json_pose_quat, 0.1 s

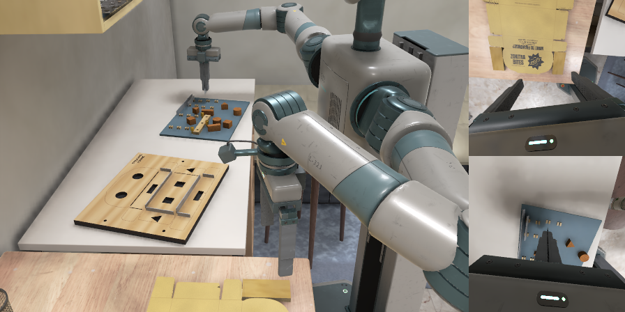R 375 -774 86, 1 0 -100, -94 35 -1, 1. L 354 363 208, 0 0 -100, 0 -100 0, 128. Base. Camera 516 980 761, -12 -86 -50, -99 16 -3
{"right": {"position": [0.375, -0.774, 0.086], "rotation": [0.002, -0.570, 0.821, -0.002], "gripper": 0.001}, "left": {"position": [0.354, 0.363, 0.208], "rotation": [0.001, 1.000, 0.001, 0.000], "gripper": 0.128}, "base": [0.000, 0.000, 0.000]}

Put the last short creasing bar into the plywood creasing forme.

{"right": {"position": [0.399, -0.715, 0.095], "rotation": [0.002, -0.620, 0.785, -0.002], "gripper": 0.000}, "left": {"position": [0.355, 0.363, 0.207]}}
